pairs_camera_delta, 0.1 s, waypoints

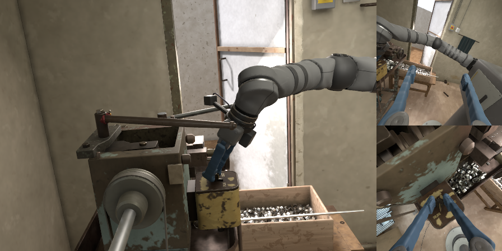R 61 115 916, -36 79 49, 49 -29 82, 22. L 404 -33 608, 14 -12 98, 96 -23 -17, 124. Camera 1450, -9 -95 -28

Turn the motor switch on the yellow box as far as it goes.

R: position x=+0 y=-1 z=+1 rotation rx=+0.1 ry=-0.5 rz=-0.1 grip=-22 | L: position x=+0 y=+0 z=+0
